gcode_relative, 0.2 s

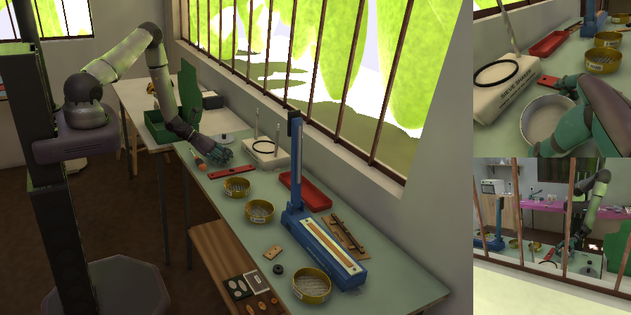R 561 46 39, 71 5 -70, 17 -98 10, 96, tips 19 -8 124, 22 111 122, 4 100 123, -13 96 122, -29 112 97. Base. Camera -1 -1207 803, 39 77 -50, 90 -43 3

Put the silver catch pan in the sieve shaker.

G91 G1 X-0.3 Y0.9 Z21.4 A0.0 B0.0 C0.0 S84.4
